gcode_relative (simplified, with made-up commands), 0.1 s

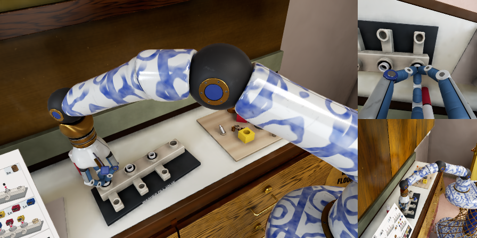R 637 218 71, 1 0 -100, 67 74 1, 3, tips 0 -9 146, 8 5 146, -8 5 146. Base. Camera 198 358 562, 53 -58 -62, -78 -61 -9

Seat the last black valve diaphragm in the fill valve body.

G91 G1 X0.1 Y0.0 Z1.4 A0.0 B0.0 C0.0 S24.2
M100 (thumb) 0.0 -5.0 -0.1
M100 (index) 5.0 3.0 0.0
M100 (middle) -5.5 3.1 0.2
